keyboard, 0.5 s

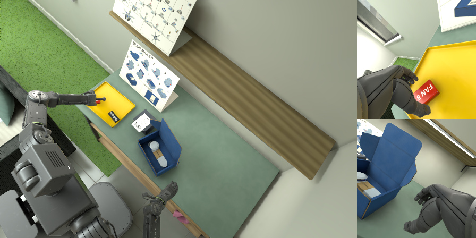R 114 1368 228, 13 93 35, 72 -34 61, 52, tips 12 7 105, 18 71 105, 3 71 105, -10 72 102, -23 74 92. L -383 1468 804, -1 100 0, 34 0 -94, 60, tips 13 -3 105, 18 -75 105, 3 -75 106, -10 -76 102, -23 -76 91. Base. Camera 1505, 11 90 42, 99 -12 0

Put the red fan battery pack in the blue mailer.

L> f14 w1 x37 thumb 0 -3 0 index 0 8 0 middle 0 9 0 ring 0 10 0 little 0 10 0
